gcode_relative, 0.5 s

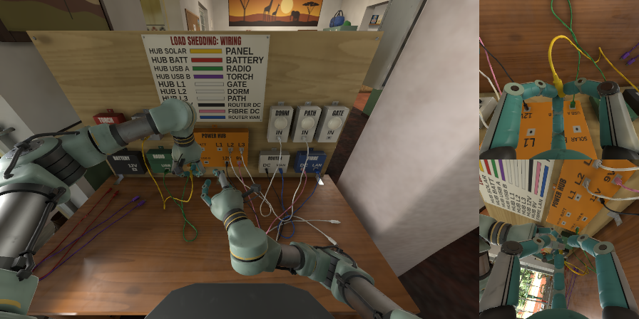R 491 78 255, 91 41 0, -6 13 -99, 33, tips 0 -24 146, 21 12 146, -21 12 147. L 559 176 219, 14 5 -99, -49 87 -2, 9, tips 0 15 133, 8 -7 131, -9 -7 131. Base. Head 0 36. Camera 114 1 609, 81 0 -59, 0 -100 0

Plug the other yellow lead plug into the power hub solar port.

T1 G91 G1 X-0.4 Y12.4 Z-12.7 A0.3 B0.1 C0.1 S32.8
T2 G91 G1 X-4.2 Y-20.6 Z0.1 A-1.7 B4.4 C3.3 S0.0
T2 M100 (thumb) 0.0 1.0 1.1
T2 M100 (index) 1.0 -1.0 1.0
T2 M100 (middle) -1.0 -1.0 1.0
